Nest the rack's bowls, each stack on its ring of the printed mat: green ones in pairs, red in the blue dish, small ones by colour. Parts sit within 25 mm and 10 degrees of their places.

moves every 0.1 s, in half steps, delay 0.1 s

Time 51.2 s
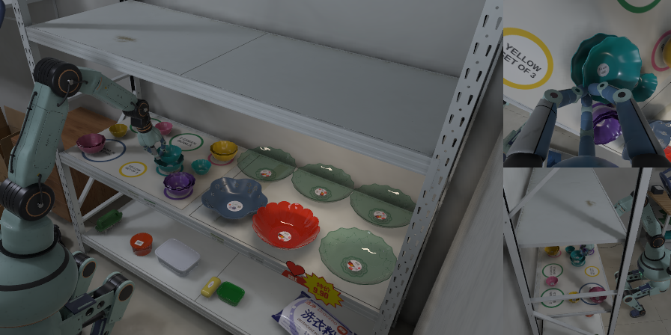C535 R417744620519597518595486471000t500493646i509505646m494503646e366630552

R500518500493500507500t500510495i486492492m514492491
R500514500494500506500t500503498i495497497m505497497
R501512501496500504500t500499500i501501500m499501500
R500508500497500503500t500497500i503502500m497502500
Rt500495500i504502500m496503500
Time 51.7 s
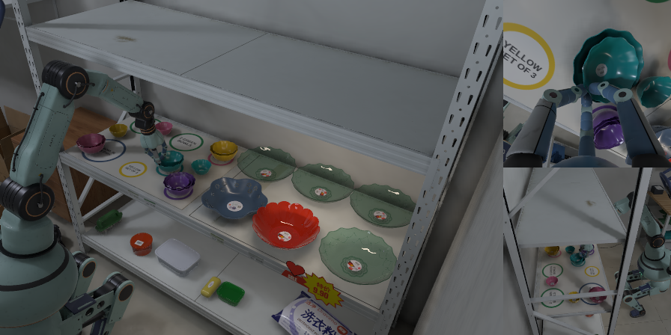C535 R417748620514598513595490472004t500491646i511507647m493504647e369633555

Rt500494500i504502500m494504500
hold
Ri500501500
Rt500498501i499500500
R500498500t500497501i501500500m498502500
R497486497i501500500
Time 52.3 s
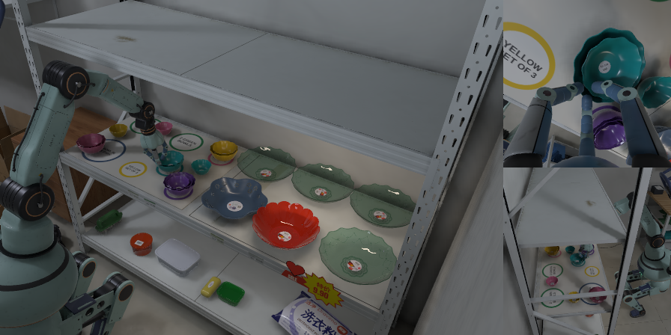C535 R417748620514598513595490472015t500485646i514508647m487507647e369633555

R494470494t500498500
R497462494
R506462497501502499500t500494500i505503500m495503500
R530478510503504497500t500491500i508505500m492504500
R556496524504504496500i507504500
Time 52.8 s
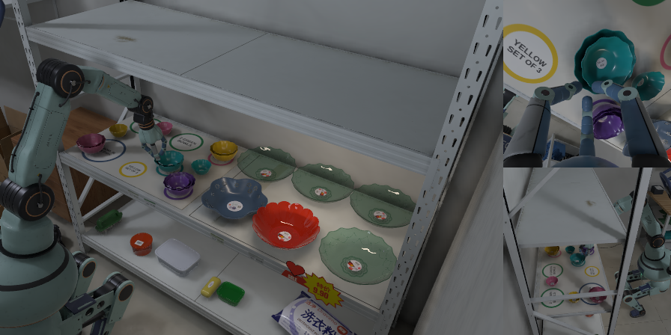C535 R417740619515598514595489471023t500480647i517509646m484510646e367630552

R574508534507506493500
R586510537507508490500
R587510538507508490500
R590510538509508489500
R591510540509508489500
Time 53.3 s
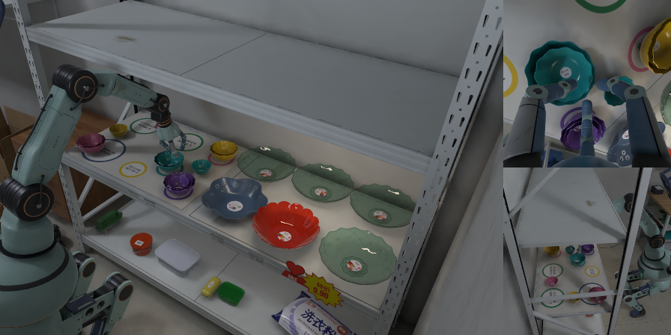C535 R439742629523596518592485464036t500474647i522513647m478513647e378640560

R588512540509508489500
R588512540509508489500
R586510537509506489500
R569508531506506492500
R549506522504504493500
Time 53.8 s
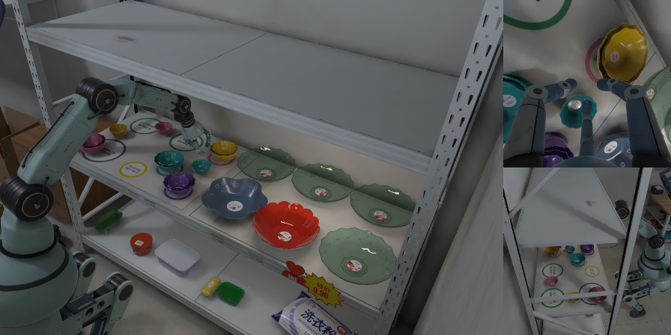C535 R463745639532592522588480456036t500474647i522513647m477513647e389655567

R528502512
hold
R500500500501500499500
hold
R499504501
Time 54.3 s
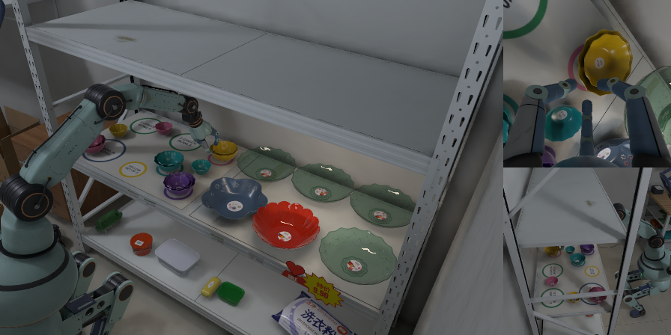C535 R468745641535591524587479455036t500474647i522513647m477513647e390657568

R503520506
R506536509t500505500i496498500m504498500
R508536509501502499500
R508530506t500505500i496498500m504498500
R506518503t500505500i496498500m504497500
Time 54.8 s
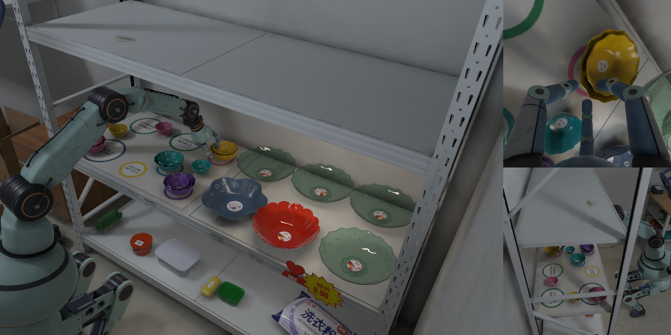C535 R470752643535590524586478454029t500478647i520511647m480511647e392662571

Rt500505500i496498500m504497500
Rt500505500i496497500m504497500
Rt500505500i496497500m505498500
Rt500505500i495497500m505498500
Rt500505500i495498500m505498500
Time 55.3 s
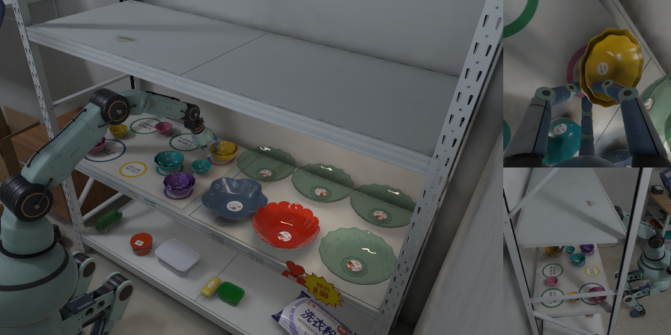C535 R470753643536590524586478454016t500485647i515508647m486508647e392662571

Rt500499500i495497500m505497500
Ri495497500m505497500
Rt500502499i498499499m502499499
Rt500509497i492495495m508496495
Rt500515494i485492490m515492490
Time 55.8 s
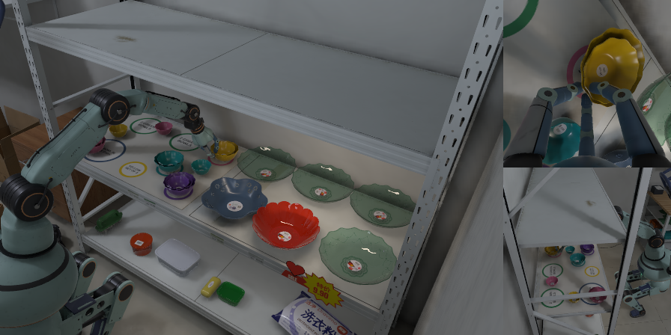C535 R470753643536590524586478454008t500487647i511506647m489505647e392662571

Rt500515492i481489486m519490487
R499494501i481488486m516493490
R497470500503498497500m515495490
R490442496506498492500m516497491
R465428487509498489500
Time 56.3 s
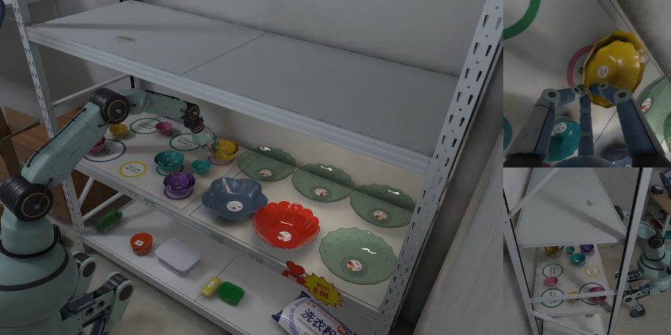C535 R470749643537589525586477454002t500492645i509507646m492501644e390657569

R438436482509498489500i483487487
R414458474506500492500
R402484470m516498491
R399496470
R397500468499498501500m517499491
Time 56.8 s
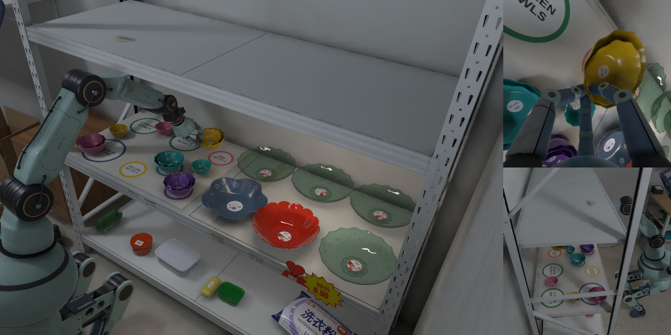C535 R449737637543585531585474454002t500492645i509506646m492502644e374637559

R399500470
R396500470
R394500468i483486487m517500492
R394500468
R394502468499498501500
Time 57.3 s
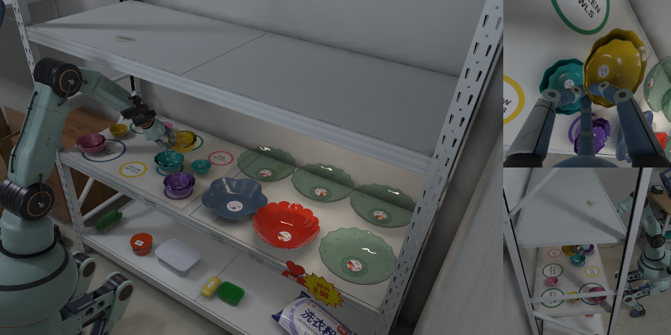C535 R421737628543585531585473455002t500492645i510506646m493502645e361627549

R397502468
R396500470m517501492
R403500471
R416502476
R438502482
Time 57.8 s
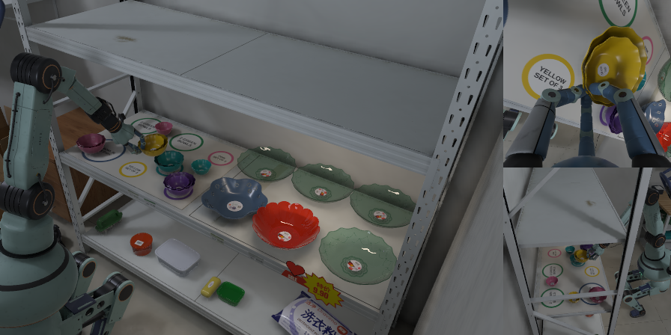C535 R393737620543585531586473456002t500492645i510506646m493503645e354621539

R469500491
Rm516502492
hold
R500502500500498500500
hold
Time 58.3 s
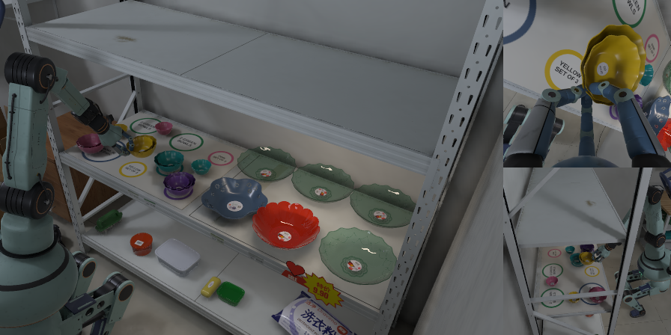C535 R387737618542585531586473456002t500493645i511506647m494503645e353621538

Ri481486486
R497498500t501510495m515502493
R473502492
R449510485499500501500
R449530485493500507500
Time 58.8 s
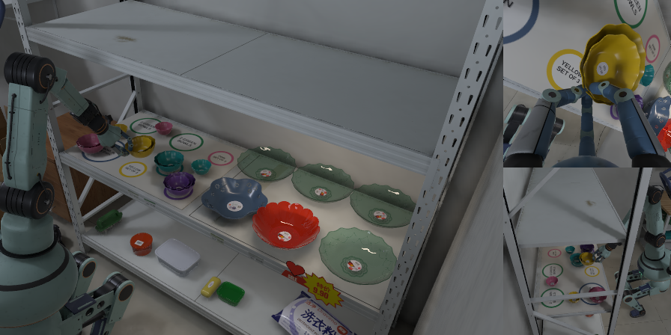C535 R383738617542585531586473456002t500493645i511506647m494504645e352621538

R465550489490500513500
R482558495491500514500
R496554499491500511500t501507496i484489490m511501495
R500544500493500510500t500503499i494496497m504500499
R501528501496500507500t500499500i501500500m499501500
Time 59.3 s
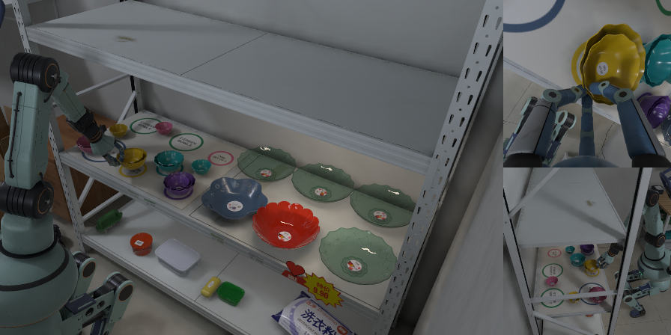C535 R376751614534591524588478458002t500493645i511506647m493504645e354625548

R501514499t500497500i503501500m497502500
Rt500495500i504502500m496503500
Rt500489500i506504499m491506500
Rt500490501i506504499m492505501
Ri503502500
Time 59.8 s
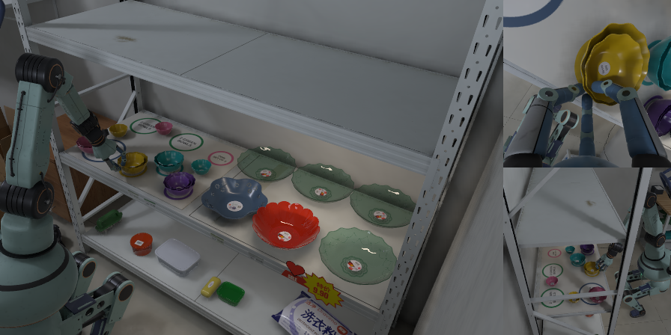C535 R376754614532592523589480458016t500484645i516509647m487507645e354625549

R499498499499500501500t500496501i502501500m495503501
R496484496
R492470494t500500501i499500499m499500500
R487460496500498500500t500504499i495497498m505497499
R484456507500496500500t500501500i498499500m501499500
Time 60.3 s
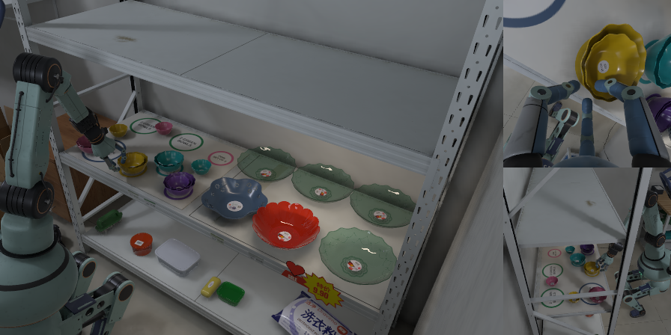C535 R375749613531592522589480459026t500479647i519511646m482511646e353623544

R481466535501492499500t500505498i495497498m504497498
R475480563503486497500t500499500i501501501m498501501
R470492581501484499500
R469496591500482500500
R467498596500480503500
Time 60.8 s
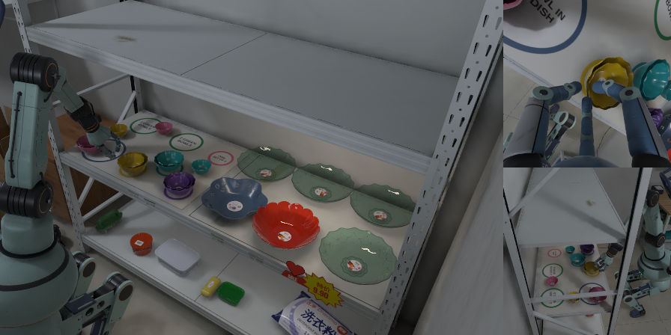C535 R368743628529592527593479469022t500481646i516510646m483509646e352626550

R469500591500480503500
R467500596500478503500
R469500594499480501500
R469502594499480501500
R469504594500480503500
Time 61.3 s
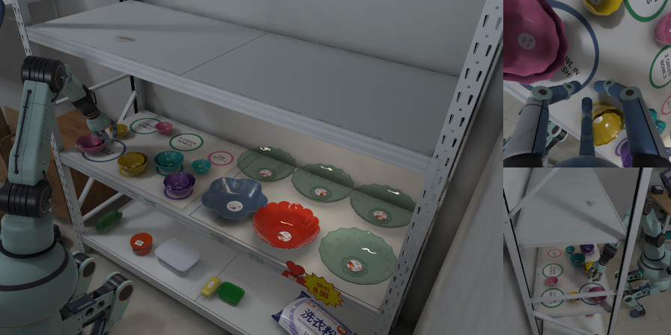C535 R359743654522593529597481487023t500480646i517510646m483510646e349636567

R470512590500480503500
R472518586500480503500
R476522570500484500500
R484520549500490500500
R492512524
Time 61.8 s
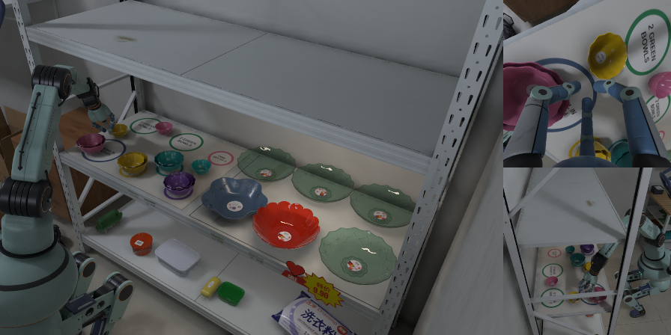C535 R351747676516594530598482504023t500480646i517510646m483510646e346649581

hold
hold
R500500500
R500502503
R504516510503500500500
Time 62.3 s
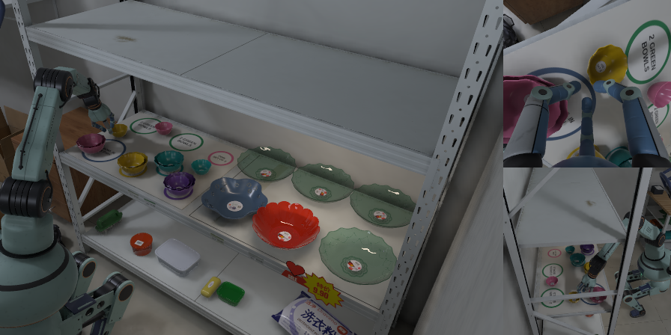C535 R350748678515594531598482505023t500480646i517510646m483510646e346650582

R507530516t500504500i497498500m504498500
R508536514
R507530510t500504500i496498500m504498500
R503516506t500504500i496498500m504498500
Rt500504500i496498500m504498500
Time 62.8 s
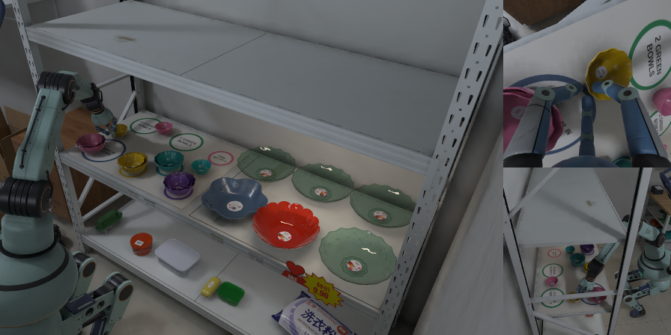C535 R352755682515594532598483505015t500485646i514508646m486508647e347655585

Rt500504500i496497500m504498500
Rt500504500i496497500m504497500
Rt500504500i496497500m504497500
Rt500504500i496497500m505497500
Rt500499500i500500499m505498499
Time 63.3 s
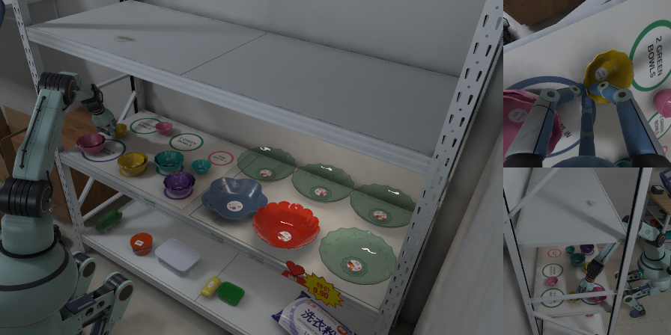C535 R352755682515594532598482505005t500490647i510506647m491504647e347655585

Rt500503498i494497496m505498497
Rt500509495i487492492m511495493
Rt500515492i480488487m516492488
R500496500t500514492m516492488
R501474496501500499500i481488487m516492489
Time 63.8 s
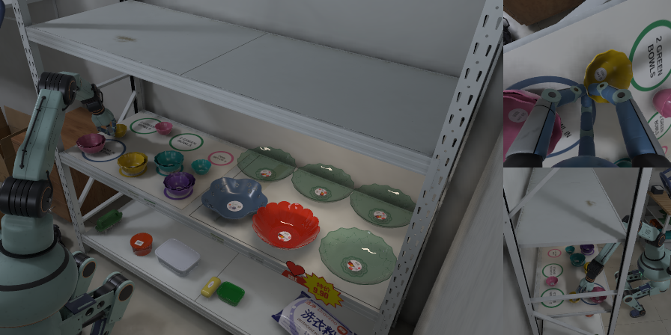C535 R352755682515594532598482505000t500492646i508505646m494502645e347655585

R504450490
R512434472501500499500
R522436451501498499500m516493490
R534456431
R541480419i482487487
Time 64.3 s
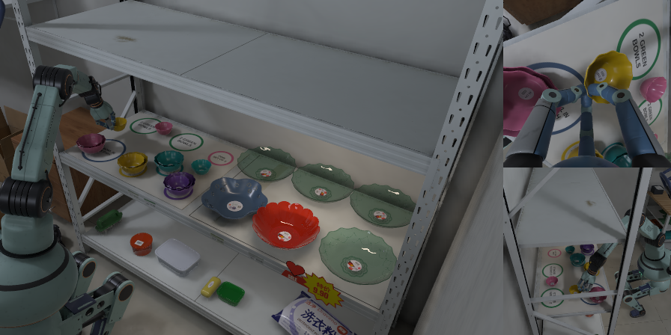C535 R356741674516593534598481505000t500492645i508505646m494502645e349641573

R541496413500498500500
R543500412m516494490
R544500410
R544500410497498500500
R543500412
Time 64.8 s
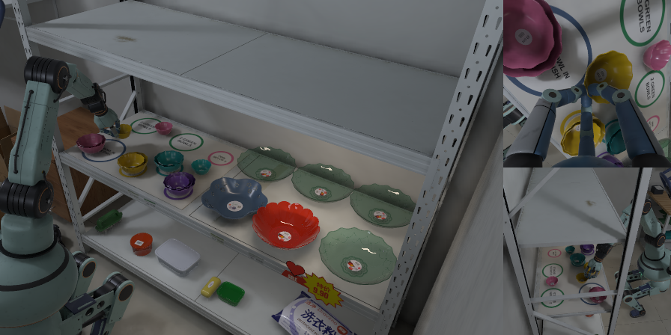C535 R366740652516592535598481506000t500492645i508505646m494502645e353631559

R543500412
R541500410
R540500417499498499500
R534500431i482486486m516495490
R524500450
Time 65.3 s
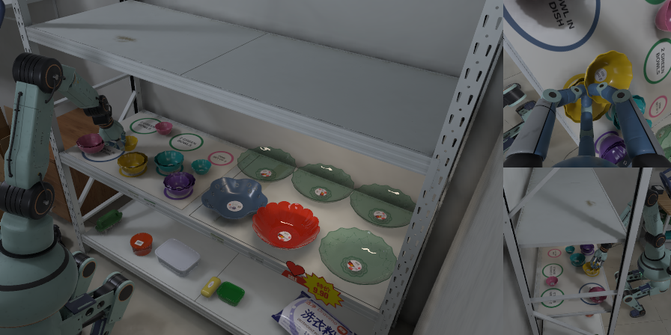C535 R379740626515592535598481508000t500492645i508505646m494502645e355622541

R512500475
R504500493i482486487
hold
hold
R507500482496500501500
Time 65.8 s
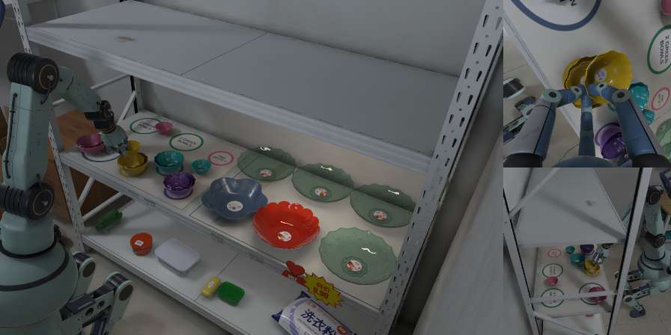C535 R381740621515593534598481508000t500492645i508505646m494502645e354621539

R513504465491500503500i482486486m516496490
R512514469487500507500
R507526485481500510500
R504526496481500507500
R501522501486500505500
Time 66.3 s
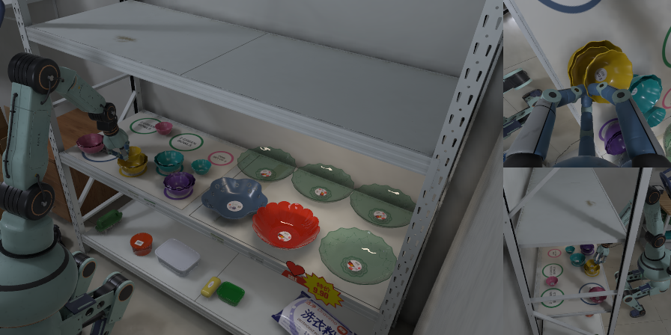C535 R383744615510597524599487510000t500492645i509505646m494502645e356623542

R500516500489500505500
R500514500490500504500t500509495i486489490m512497493
R501512501494500503500t500503498i495496497m504499498
R500510500494500503500t500499500i501500500m499501500
R500506500t500497500i503501500m497502500
